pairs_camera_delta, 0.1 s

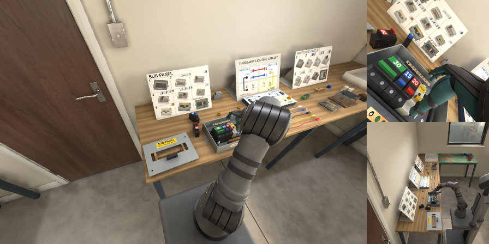R 287 7 783, -1 68 74, -34 -70 63, 81, tips 13 -7 104, 17 92 103, 3 82 105. Base. Camera 681, 0 -68 -74

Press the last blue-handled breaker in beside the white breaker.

position x=-31 y=-33 z=-14 rotation rx=+0.0 ry=-2.4 rz=-2.6 grip=-8 thumb thumb_x=+0 thumb_y=+3 thumb_z=+0 index index_x=+1 index_y=-10 index_z=+2 middle middle_x=+0 middle_y=-1 middle_z=+0 | base forward=+0 left=+0 turn_left=+0.0
